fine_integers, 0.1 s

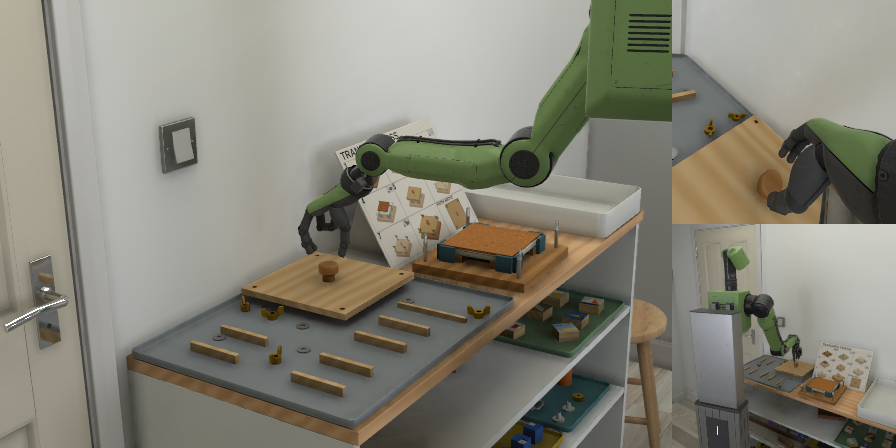R 636 -201 100, 0 -1 -100, 100 -10 0, 50, tips 15 14 124, 24 79 125, 6 80 125, -10 40 66. Base. Camera -29 1543 766, 33 -89 -31, -94 -34 -2
63572,-20058,10037,23218,21041,-116,5005,1500,1429,12418,2415,7908,12487,650,7960,12517,-998,4009,6596,0,0,0

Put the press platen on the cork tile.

63576,-20072,9625,23219,21041,-115,5005,1505,1428,12419,2411,7913,12485,644,7972,12512,-997,4061,6510,-1,0,2
